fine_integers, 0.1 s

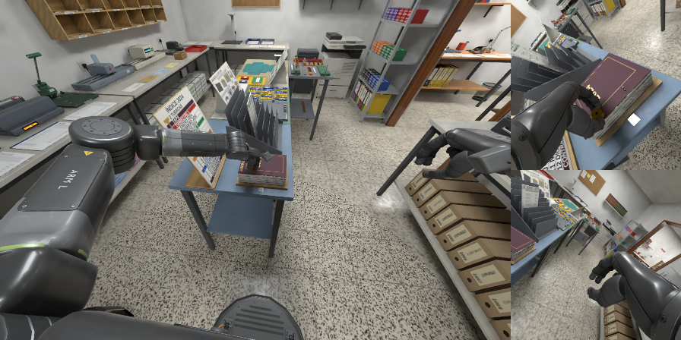R 388 -322 341, 34 -1 -94, 94 -2 34, 14, tips 15 32 124, 23 61 125, 6 62 126, -10 40 66, -22 39 59. L 583 93 82, 0 1 -100, -97 25 0, 19, tips 16 -30 124, 23 -63 125, 6 -64 125, -10 -43 56, -22 -41 51. Base. Head 8 45. Camera 73 10 599, 70 10 -71, 14 -99 0
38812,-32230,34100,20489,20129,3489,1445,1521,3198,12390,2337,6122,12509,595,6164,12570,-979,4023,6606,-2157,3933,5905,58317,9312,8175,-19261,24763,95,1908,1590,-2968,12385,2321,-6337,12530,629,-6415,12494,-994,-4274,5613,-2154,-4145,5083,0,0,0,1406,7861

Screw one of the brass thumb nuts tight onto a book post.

38842,-32350,34089,20503,20127,3491,1485,1519,3179,12393,2333,6115,12510,594,6202,12507,-980,4025,6621,-2138,3934,5908,58189,9369,8028,-15136,27531,159,408,1565,-4398,11999,2201,-5551,12307,609,-5635,12214,-1006,-4290,5597,-2124,-4096,5121,-2,14,3,1402,7861
